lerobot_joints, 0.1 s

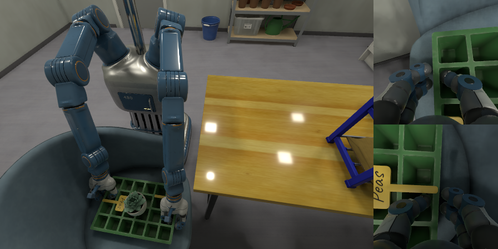R joints -13 92 -16 64 121 -10 -20, 606 -40 515, 39 0 -92, 0 -100 0, 15, tips 0 -19 116, 15 19 117, -15 19 117. L joints 14 88 -13 56 21 0 53, 660 282 517, 53 4 -84, 0 -100 -5, 12, tips 0 18 116, 15 -16 117, -15 -17 117. Torso joints 60. Camera 768 371 1292, -61 -12 -78, -15 99 -3
{"right_j1.pos": -13.1, "right_j2.pos": 92.5, "right_j3.pos": -15.7, "right_j4.pos": 64.3, "right_j5.pos": 120.7, "right_j6.pos": -10.3, "right_j7.pos": -20.1, "right_grip.pos": 13, "right_thumb_x.pos": 0.0, "right_thumb_y.pos": -18.9, "right_thumb_z.pos": 115.5, "right_index_x.pos": 15.3, "right_index_y.pos": 18.5, "right_index_z.pos": 116.9, "right_middle_x.pos": -15.3, "right_middle_y.pos": 18.5, "right_middle_z.pos": 116.9, "left_j1.pos": 13.9, "left_j2.pos": 87.8, "left_j3.pos": -13.4, "left_j4.pos": 55.8, "left_j5.pos": 20.7, "left_j6.pos": -0.4, "left_j7.pos": 52.7, "left_grip.pos": 10, "left_thumb_x.pos": 0.0, "left_thumb_y.pos": 18.0, "left_thumb_z.pos": 115.7, "left_index_x.pos": 15.0, "left_index_y.pos": -16.3, "left_index_z.pos": 117.2, "left_middle_x.pos": -15.2, "left_middle_y.pos": -16.7, "left_middle_z.pos": 117.3, "t1.pos": 59.9}

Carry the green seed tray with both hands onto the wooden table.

{"right_j1.pos": -13.0, "right_j2.pos": 92.8, "right_j3.pos": -15.6, "right_j4.pos": 63.9, "right_j5.pos": 120.7, "right_j6.pos": -10.3, "right_j7.pos": -20.1, "right_grip.pos": 7, "right_thumb_x.pos": 0.0, "right_thumb_y.pos": -15.9, "right_thumb_z.pos": 116.0, "right_index_x.pos": 15.3, "right_index_y.pos": 14.5, "right_index_z.pos": 117.4, "right_middle_x.pos": -15.3, "right_middle_y.pos": 14.5, "right_middle_z.pos": 117.4, "left_j1.pos": 13.9, "left_j2.pos": 88.4, "left_j3.pos": -13.7, "left_j4.pos": 55.1, "left_j5.pos": 20.8, "left_j6.pos": -0.2, "left_j7.pos": 52.8, "left_grip.pos": 9, "left_thumb_x.pos": 0.0, "left_thumb_y.pos": 20.5, "left_thumb_z.pos": 115.6, "left_index_x.pos": 15.0, "left_index_y.pos": -10.8, "left_index_z.pos": 119.2, "left_middle_x.pos": -15.3, "left_middle_y.pos": -11.2, "left_middle_z.pos": 118.8, "t1.pos": 59.8}
